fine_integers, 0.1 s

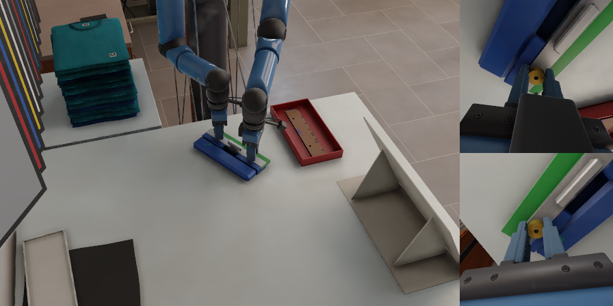R 348 -210 43, 0 0 -100, 92 -39 0, 23. L 492 -164 43, 0 0 -100, -68 73 0, 25. Camera 1445 -810 1186, -61 36 -70, 51 86 0
34832,-20992,4255,26217,17283,-47,2307,49189,-16351,4292,11437,-29258,15,2468

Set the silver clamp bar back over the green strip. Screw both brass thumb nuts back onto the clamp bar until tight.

34858,-21004,4232,29410,11084,15,1368,49198,-16362,4261,4668,-31062,12,1406
